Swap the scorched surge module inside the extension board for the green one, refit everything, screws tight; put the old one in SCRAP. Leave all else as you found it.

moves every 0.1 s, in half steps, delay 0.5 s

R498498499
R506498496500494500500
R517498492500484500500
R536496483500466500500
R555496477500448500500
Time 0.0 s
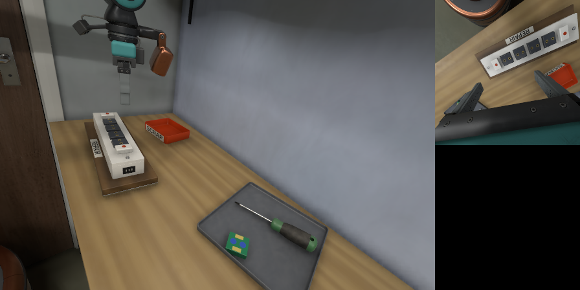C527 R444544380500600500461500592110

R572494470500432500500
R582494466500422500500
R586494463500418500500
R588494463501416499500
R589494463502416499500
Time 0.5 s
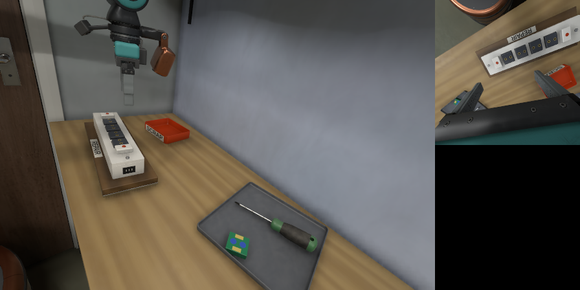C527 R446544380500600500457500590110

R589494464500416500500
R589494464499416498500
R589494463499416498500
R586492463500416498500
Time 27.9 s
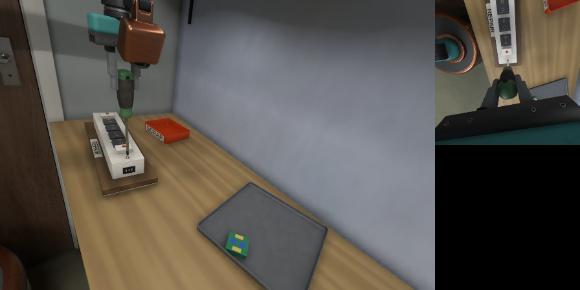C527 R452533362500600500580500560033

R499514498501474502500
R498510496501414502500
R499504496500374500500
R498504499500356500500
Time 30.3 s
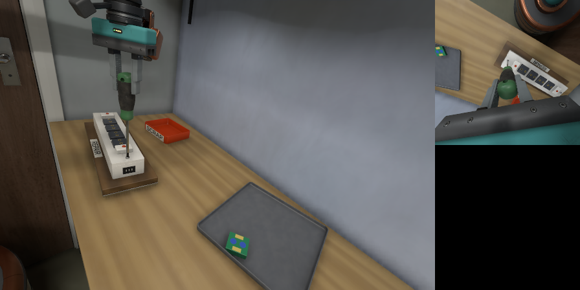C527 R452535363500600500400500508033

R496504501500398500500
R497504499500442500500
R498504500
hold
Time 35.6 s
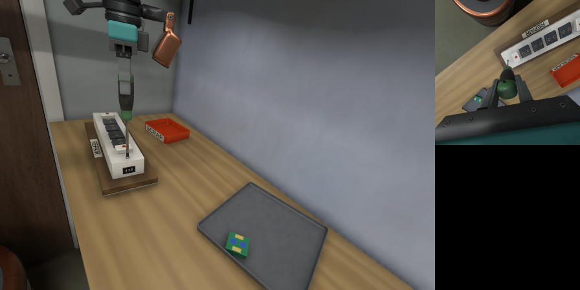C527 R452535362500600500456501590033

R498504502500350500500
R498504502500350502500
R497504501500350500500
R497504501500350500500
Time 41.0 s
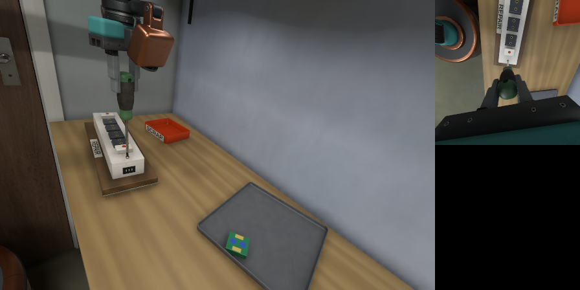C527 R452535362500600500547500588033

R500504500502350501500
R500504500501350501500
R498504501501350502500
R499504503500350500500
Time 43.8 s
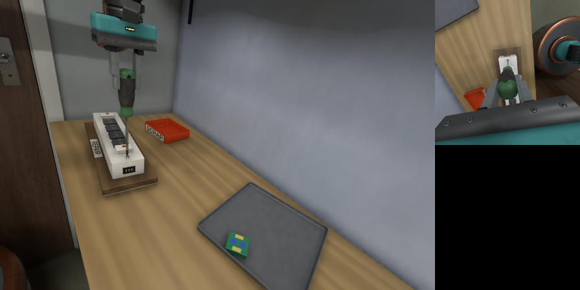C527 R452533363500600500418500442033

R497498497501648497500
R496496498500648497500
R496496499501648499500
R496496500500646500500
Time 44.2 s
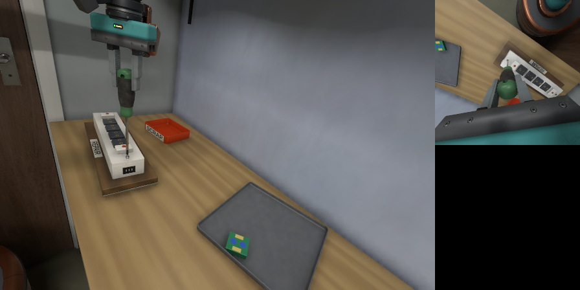C527 R452533362500600500402500521033

R496498499500646500500
R496498500500648500500
R496498500500648500500
R496498501500648500500
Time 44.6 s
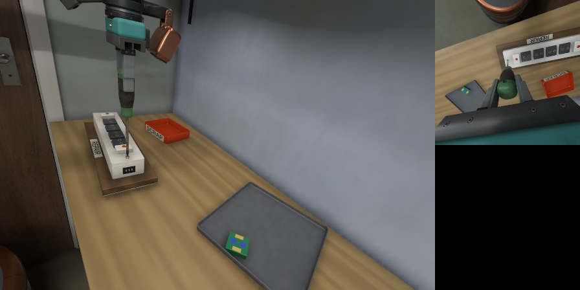C527 R452533362500600500450500587033

R497498502500646500500
R497498500500646500500
R497498500502648501500
R497496501502648501500
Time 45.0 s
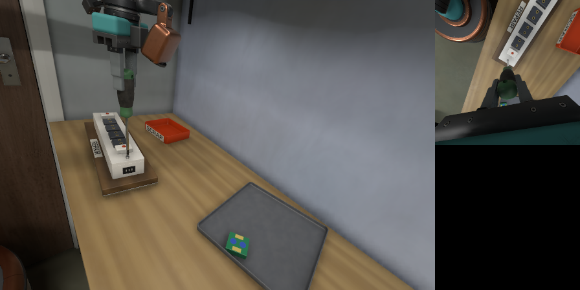C527 R452533362501600500530500595033

R500498502500640500500
R500504502500600500500
R500512500500548500500
R497514499501474502500
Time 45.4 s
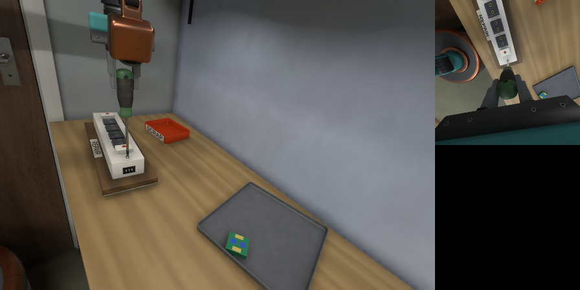C527 R452533362501600500591500542033

R497508497500414500500
R497506497500374500500
R499506496500356500500
R500504496500352500500
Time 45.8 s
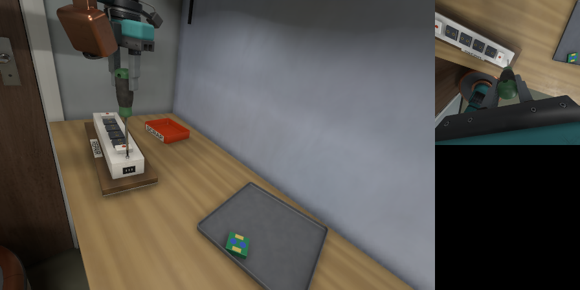C527 R452533363500600500594499466033

R500504498500352500500
R501504498500352500500
R499504497500352500500
R500504497500350500500
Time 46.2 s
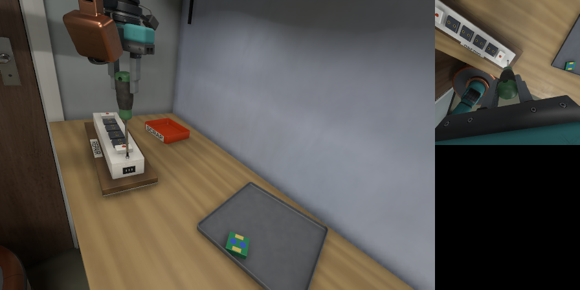C527 R451535363500600500600500495033

R499504498500350500500
R500504500500350500500
R500504500500350500500
R500504500500350500500
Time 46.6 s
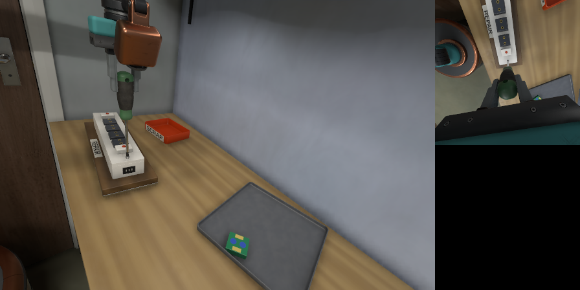C527 R452535362500600500572500570033

R500504500502350500500
R500504500502352501500
R500504500502352501500
R500504503501352502500
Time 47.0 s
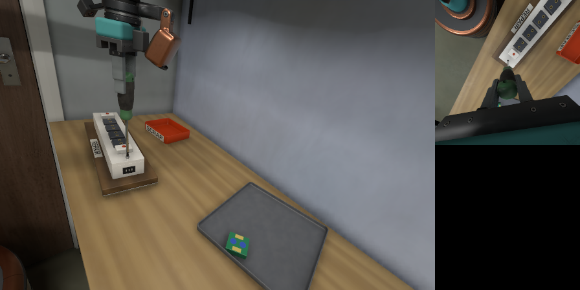C527 R452534362500600500497500600033

R499504503500350500500
R499504502500350500500
R498504502500350502500
R498504502502350502500
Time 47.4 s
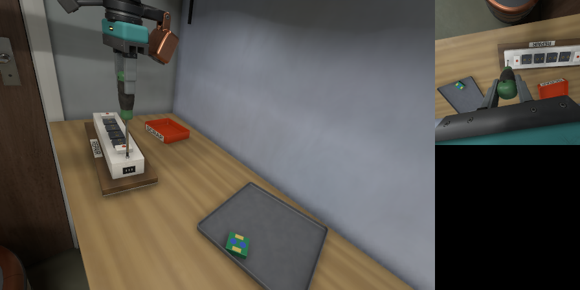C527 R452534362500600500424500565033

R497504501499350502500
R496504500500350500500
R494504500500358500500
R496504501501398502500
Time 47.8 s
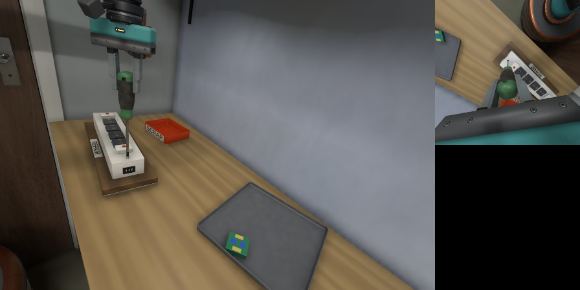C527 R452534363500600499401500487033

R498504501501442502500
hold
hold
hold
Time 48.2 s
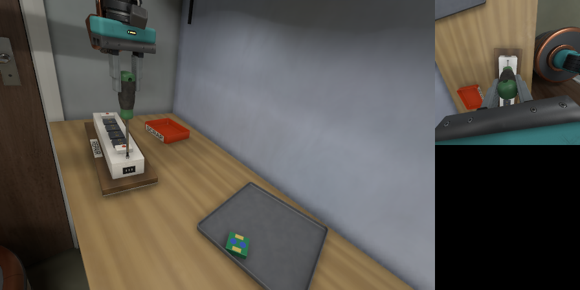C527 R452534363500600500443500418033

R498504498500500500500
hold
hold
hold
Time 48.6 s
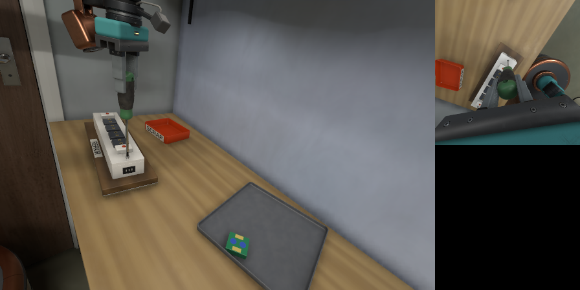C527 R452534363500600500484500401033

R498496500
R498488500500506500500
R498486498500542500500
R498486498500582500500
R497492496502616500500
R499496498502630499500
R501496497502634499500
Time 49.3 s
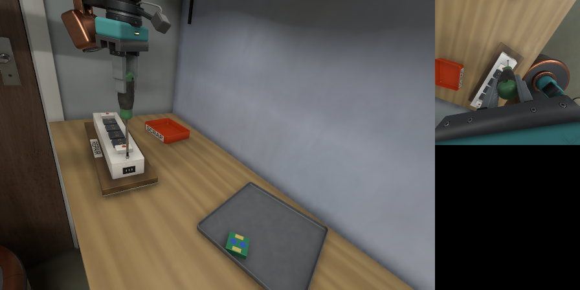C527 R452534363500600500484500401033

R500496497500634500500
R500496497500634500500
R497498496500634500500
R497498497501634498500
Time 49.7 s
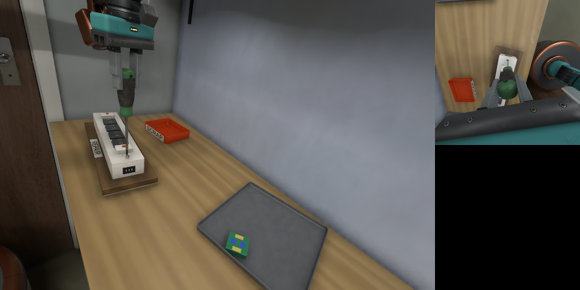C527 R452533363500600500443500418033

R496498496500634498500
R498498496500634498500
R497498497500634500500
R496496497500634500500
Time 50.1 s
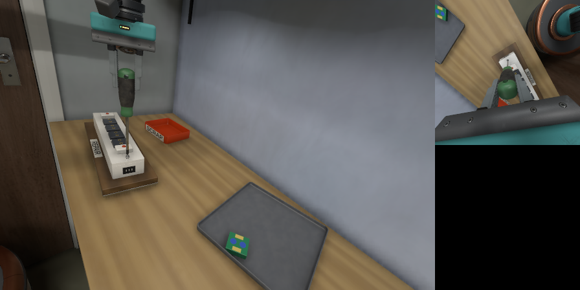C527 R453533363500600500402500479033

R496496498500634500500
R496496499501634499500
R496498500501634498500
R496498499500636500500
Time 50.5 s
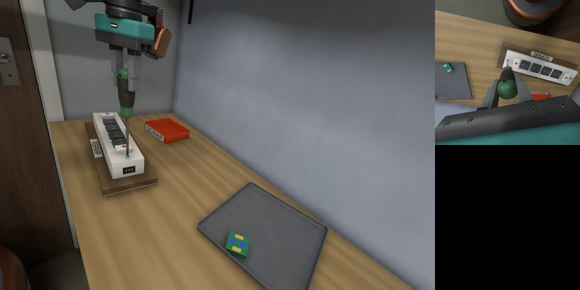C527 R452533362500600500410500544033

R496500499500628500500
R498506500500594500500
R498512500500544500500
R497512499500476500500
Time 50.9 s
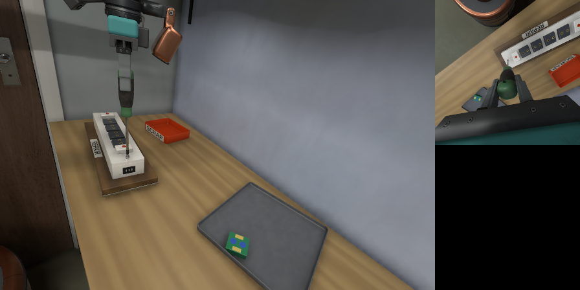C527 R452533362500600500474500596033

R499508498500420500500
R502504499500384500500
R502504499500366500500
R500504500498348500490
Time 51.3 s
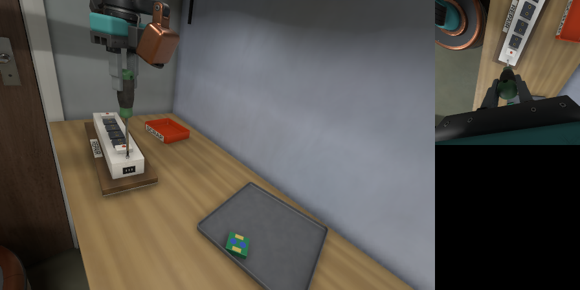C527 R452534362500600500538500592033

R498504500498344502490
R498504500498346502490
R500502500497348501490
R500502500497348501500
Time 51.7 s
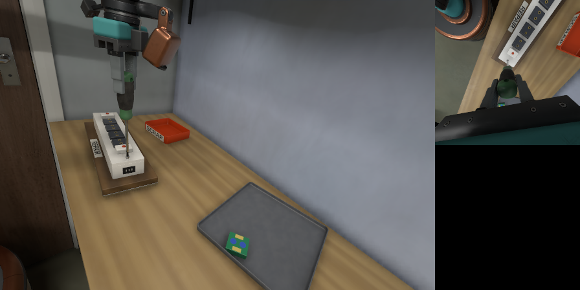C527 R452534362501600500508500600035

R500502500497350500490
R499502498497352499490
R499502498498354501469
R500502498498354498500
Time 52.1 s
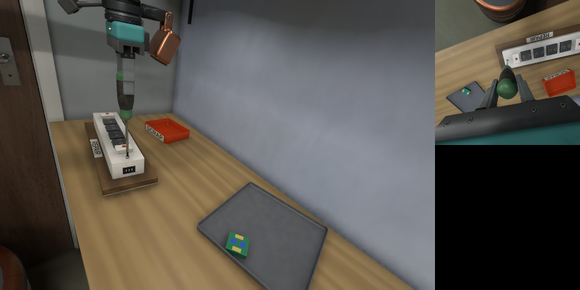C527 R452535362501600501436500576035

R498502500498352498500
R498500500498348498500
R498500499499346497500
R500500500498348496500
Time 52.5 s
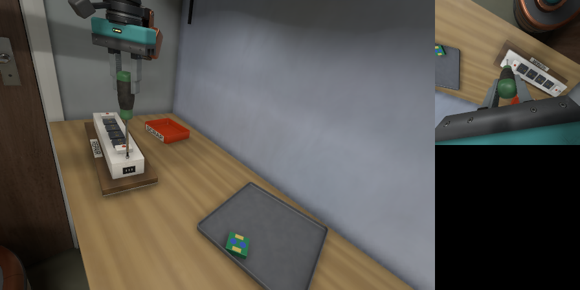C527 R452535363500600501400500509031

R500500500498356496500
R500500500499390496500
R498500501501432497500
hold
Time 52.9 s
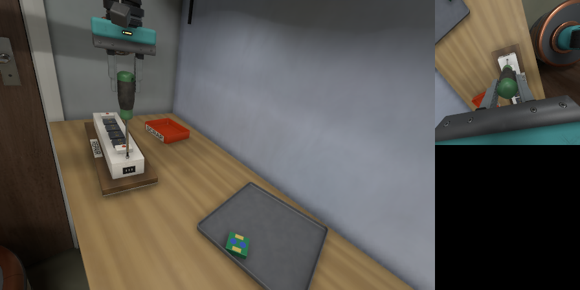C527 R452535363499600501420500440035

hold
hold
hold
R500500500501520498500
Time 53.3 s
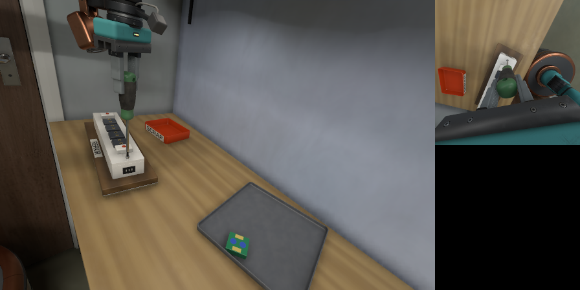C527 R452535363499600499475499403033

R500500500501560498500
R500500498501600498500
R501500497501620497500
R501500497501592497500
R499500498500544497500
R499500499500472497500
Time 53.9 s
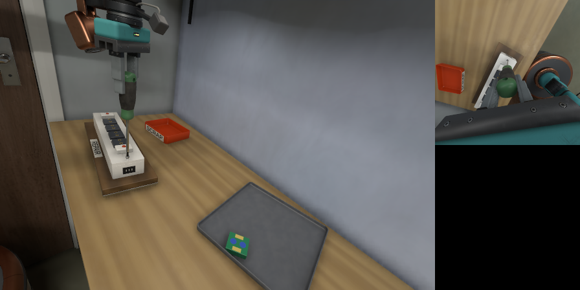C527 R452535363499600499475499403033

R497500500501414498500
R497500500501376499500
R497500500502368499500
R498500501501402497500
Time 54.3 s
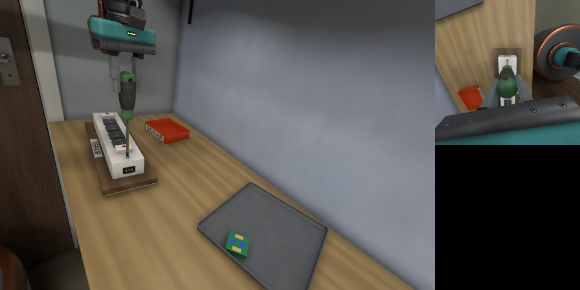C527 R452535363499600500428499431033

R498500501501444497500
hold
hold
hold
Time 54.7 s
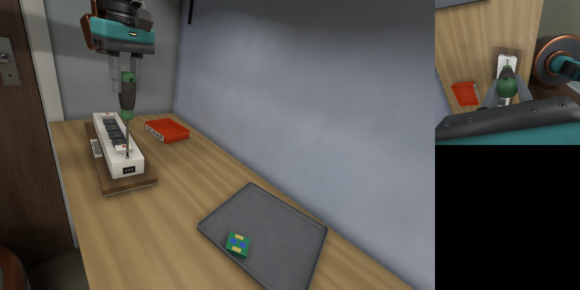C527 R452535363499600500443499418033

hold
R500490500
R500478500
R498462500
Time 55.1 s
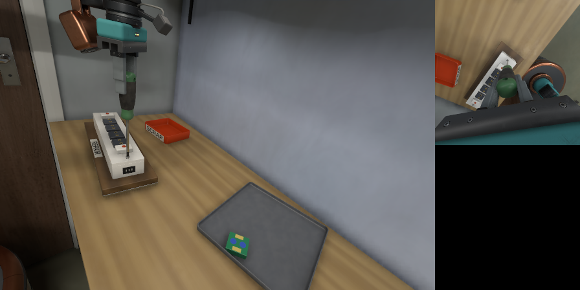C527 R452535363500600499492499400033

R496454500502504498500
R487460513502528500500
R478472528500558500500
R467484546500590500500
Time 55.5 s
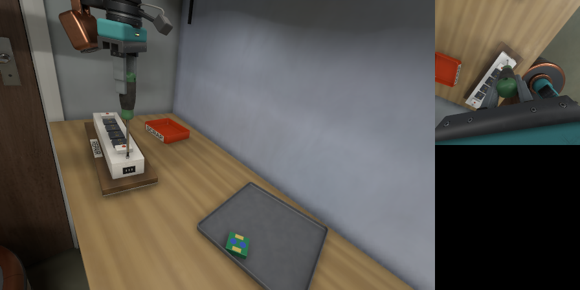C527 R452535363500600499493499400033

R458486555500610500500
R453486562502622499500
R452488564502626499500
R452488562503628500500
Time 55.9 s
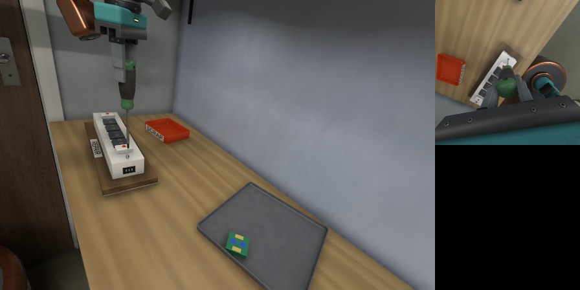C527 R451528364500600500486500401033

R452490562501628501500
R452490562502628501500
R452490563502628501500
R453492564500628500500
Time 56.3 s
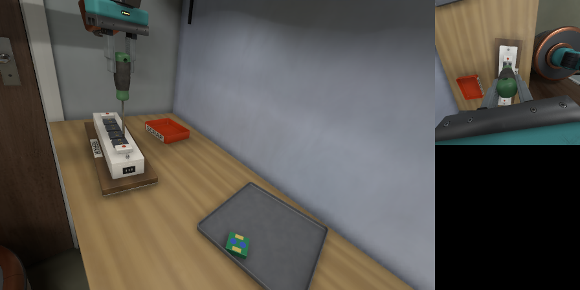C527 R445527373500600500432500427033

R451492564502628500500
R452494563500626500500
R452494562502626499500
R453494562500628500500
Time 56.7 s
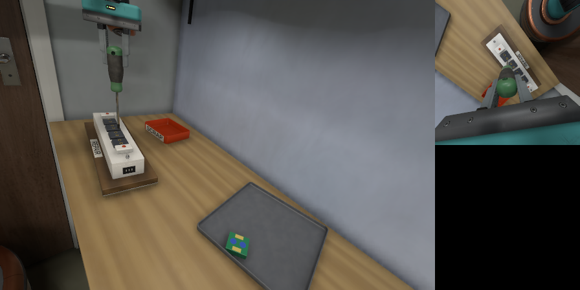C527 R438525384500600500400500490033

R454496563502628499500
R454498563500628500500
R452500563502628501500
R452502562502628501500
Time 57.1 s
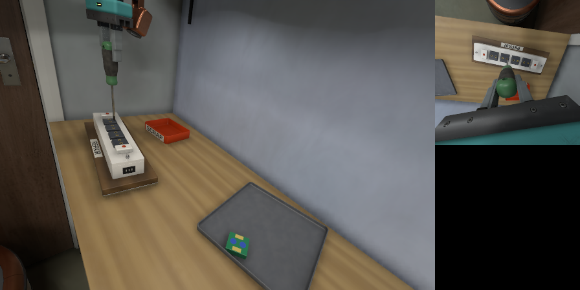C527 R430524394500600500419500558033

R453502562502628500500
R452502562500628500500
R454502561500628500500
R454502561501626502500
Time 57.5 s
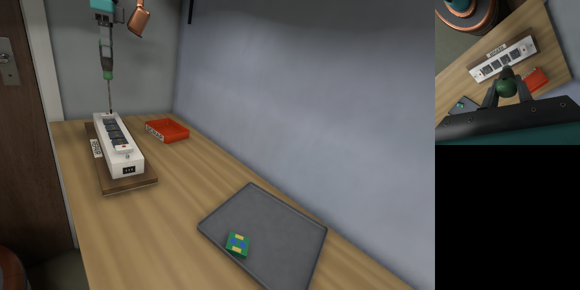C527 R423524405501600500477500597033

R454502561501624502500
R456502555501618501500
R464502545500598500500
R474502534500572500500
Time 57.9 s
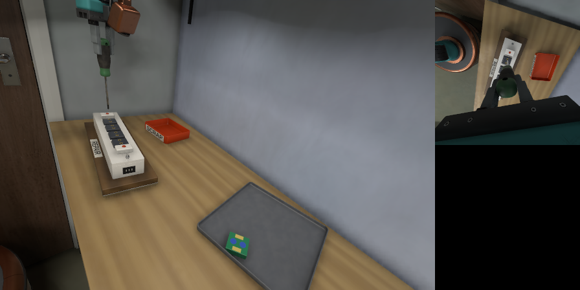C527 R415525415501600500547500588033

R485498518502542501500
hold
R496496499
hold
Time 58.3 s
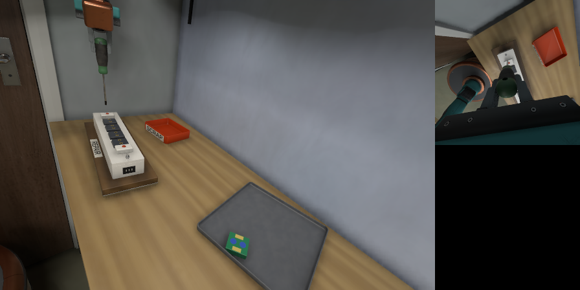C527 R409526424500600500589500545033

hold
hold
hold
hold
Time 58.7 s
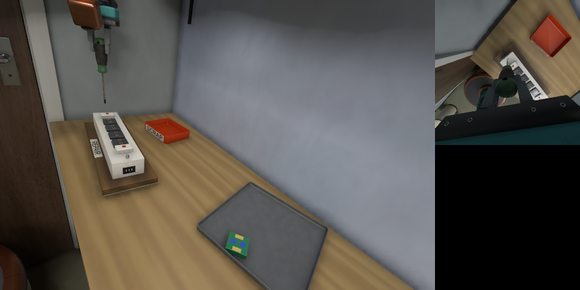C527 R406526429500600500599500514033

R501496494
hold
hold
R499498496
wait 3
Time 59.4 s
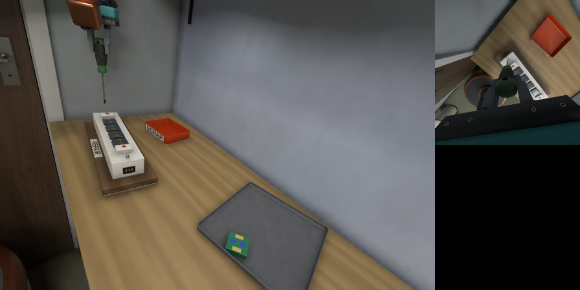C527 R405526429500600500599500514033

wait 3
R501516496
R501536494
R501546494
R501540494
R501528496
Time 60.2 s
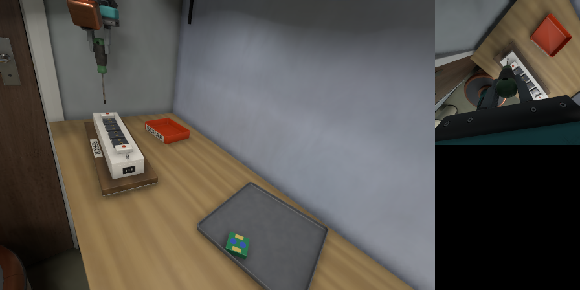C527 R406526429500600500599500514033

R500522498500492500500
R500514498498454500500
R500508498500410500500
R500506498500374500500
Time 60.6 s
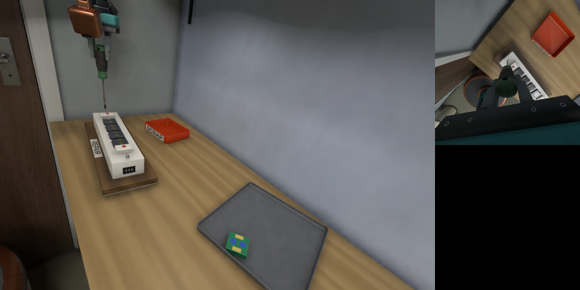C527 R406532428500600500599500514033

R501506498500358500500
R500506500498352499500
R500504500498352499500
R500504500500352500500
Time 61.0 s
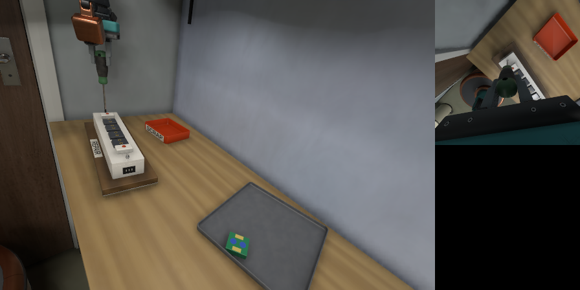C527 R406535428500600500597500525033

R500504500500352500500
R500504500500352500500
R498504500500350500500
R498504500500352500500
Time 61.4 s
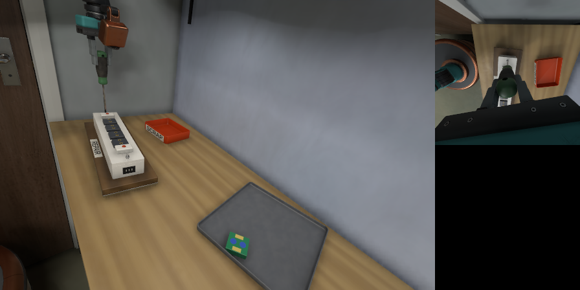C527 R406536428500600500551500586033

R498504499500352500500
R497504498500352500500
R496504498500350500500
R496504498500350500500
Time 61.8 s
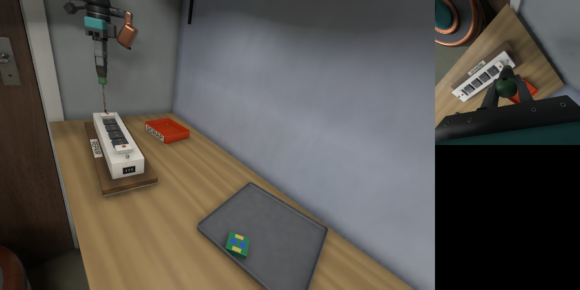C527 R406536429500600500471500596033

R497504499499352503500
R498504498498352502500
R498504498500352502500
R497504497499352502500
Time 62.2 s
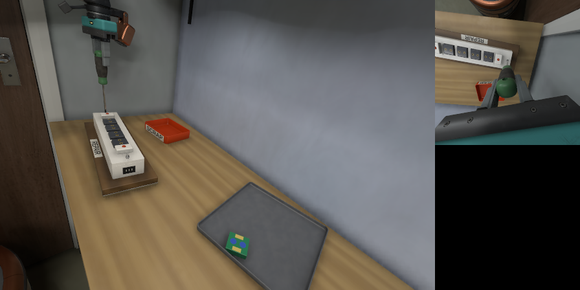C527 R406536429501600500410501543033

R496504495499352502500
R497504495499352502500
R496504495498352501500
R497504495498352501500
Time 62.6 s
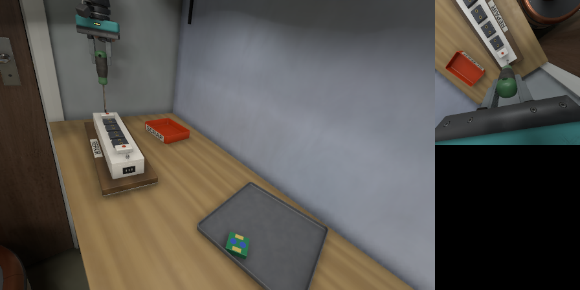C527 R406536429501600500408500462033

R499504496499360502500
R500504496498398502500
R499504496500442502500
hold
